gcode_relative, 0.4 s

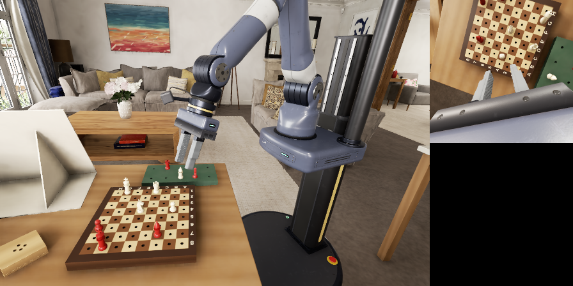R 555 147 937, 34 10 -94, 29 -96 0, 35. Base. Camera 683 601 1182, -38 -84 -39, -92 40 4

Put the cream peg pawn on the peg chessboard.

G91 G1 X-9.5 Y-2.5 Z17.7
